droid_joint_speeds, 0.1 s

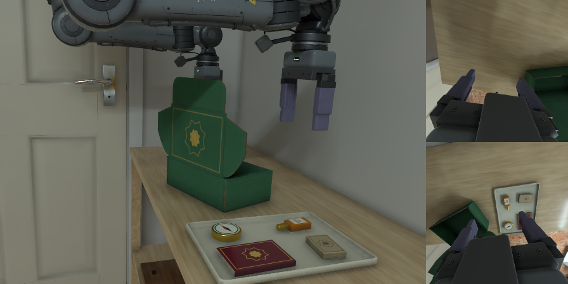R joints 8 -1 1 91 -5 -100 4, 482 -241 200, 0 0 -100, 0 -100 0, 94. L joints 4 0 -5 92 -1 -96 5, 454 212 169, 0 0 -100, 0 -100 0, 94. Torso joints 667. Camera 81 -801 283, 36 91 -20, 93 -36 5

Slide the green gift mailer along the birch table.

[-0.03, 0.02, -0.21, -0.06, 0.24, 0.09, 0.45, 0.43, 0.00, 0.00, 0.00, 0.00, 0.00, 0.00, 0.00, 0.00, 0.001]
